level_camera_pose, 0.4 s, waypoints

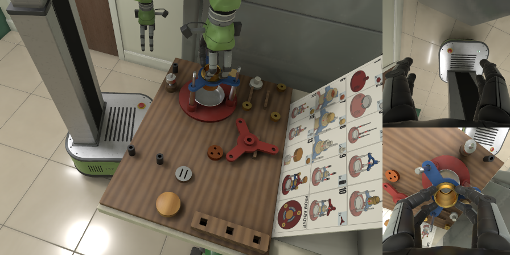R 88 528 575, -1 100 0, -22 0 98, 34, tips 19 -25 146, 18 25 146, -18 26 146, -18 -26 146. L -145 831 1087, 0 100 0, 2 0 -100, 126, tips 18 74 147, 18 -74 147, -18 -74 147, -18 74 147. Base. Camera 1526, 5 81 58, 100 -6 0
R522632394499600500478500598034t500500500i500500500m500500500r500500500 L464708522500600500502500400126t500500500i500500500m500500500r500500500 B500500500

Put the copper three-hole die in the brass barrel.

R522618388499600500486500599036t500498500i500501500m500501499
